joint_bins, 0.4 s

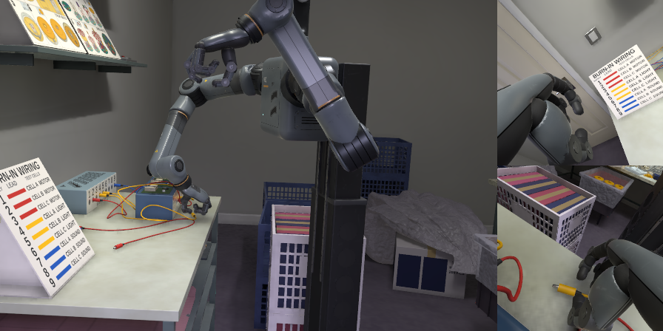R joints 68 52 -112 91 -81 75 56, 323 -245 835, 6 -34 -94, -100 2 -8, 11, tips 17 27 108, 26 65 109, 6 44 75, -13 40 67. L joints -7 57 56 136 81 -99 12, 392 441 1297, 20 -2 -98, -97 11 -20, 10, tips 18 -28 107, 26 -65 109, 6 -44 75, -13 -40 67. Torso joints 769. Base. Camera 550 1567 1307, -22 -96 -16, -98 22 4

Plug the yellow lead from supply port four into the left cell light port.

121 127 129 115 132 124 122 29 128 128 128 128 128 128 128 128 128 128 128 128 128 128 127 128 128 128 128 27 128 128 128 128 128 128 128 128 128 128 128 128 128 128 128 128
